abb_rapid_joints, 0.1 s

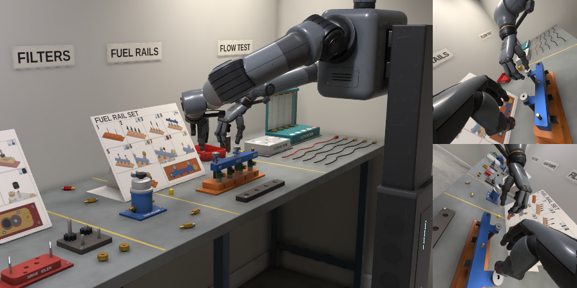R joints 52 50 -73 108 62 -41 4, 526 -12 149, 0 0 -100, 41 91 0, 34, tips 17 21 123, 26 72 125, 6 72 124, -13 40 66. L joints 26 68 -50 116 74 -27 -14, 536 143 168, 15 -22 -96, -54 80 -26, 34, tips 17 -21 123, 26 -72 124, 6 -72 124, -13 -40 67. Torso joints 828. Base. Camera -552 1516 544, 59 -78 -21, -80 -60 0
T_ROB_R: MoveAbsJ [51.7,49.7,-72.7,107.8,61.8,-41.4,4.3], vmax, fine, tool0;
T_ROB_R: g_MoveTo 34.4;
T_ROB_R: Set_thumb [16.8,21.3,123.4];
T_ROB_R: Set_index [25.8,72.0,125.0];
T_ROB_R: Set_middle [5.6,72.3,124.4];
T_ROB_R: Set_ring [-13.1,40.0,66.4];
T_ROB_L: MoveAbsJ [26.2,67.9,-49.8,116.0,73.5,-26.6,-13.5], vmax, fine, tool0;
T_ROB_L: g_MoveTo 34.1;
T_ROB_L: Set_thumb [17.0,-21.5,123.3];
T_ROB_L: Set_index [25.8,-72.0,124.5];
T_ROB_L: Set_middle [5.6,-72.2,124.5];
T_ROB_L: Set_ring [-13.1,-40.4,66.9];
Set_torso [828.3];
Set_base [0.0,0.0,0.0];

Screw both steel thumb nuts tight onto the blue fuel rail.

T_ROB_R: MoveAbsJ [53.2,53.4,-72.6,107.4,74.0,-40.3,-10.3], vmax, fine, tool0;
T_ROB_R: g_MoveTo 34.7;
T_ROB_R: Set_thumb [17.0,21.4,123.5];
T_ROB_R: Set_index [26.2,72.0,125.0];
T_ROB_R: Set_middle [5.6,71.9,124.3];
T_ROB_R: Set_ring [-13.1,40.2,66.3];
T_ROB_L: MoveAbsJ [27.2,60.3,-51.3,117.0,51.8,-38.1,8.0], vmax, fine, tool0;
T_ROB_L: g_MoveTo 34.3;
T_ROB_L: Set_thumb [17.1,-21.1,123.3];
T_ROB_L: Set_index [25.9,-71.9,125.0];
T_ROB_L: Set_middle [5.6,-71.7,124.8];
T_ROB_L: Set_ring [-13.1,-40.4,66.5];
